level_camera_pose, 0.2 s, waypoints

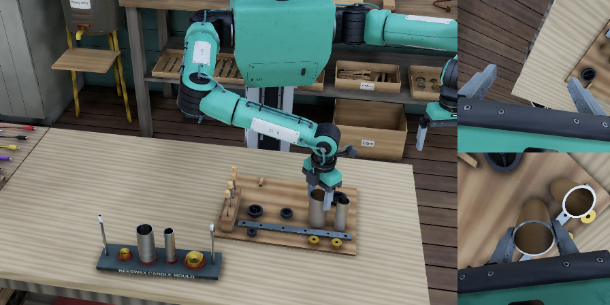R 250 1052 1213, 0 100 0, 57 0 -82, 55. L 567 875 1234, 0 100 0, -100 0 -8, 110. Camera 1923, 0 59 81, 100 1 0
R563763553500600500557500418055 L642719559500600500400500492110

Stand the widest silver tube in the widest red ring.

R562761553500600500557500418045
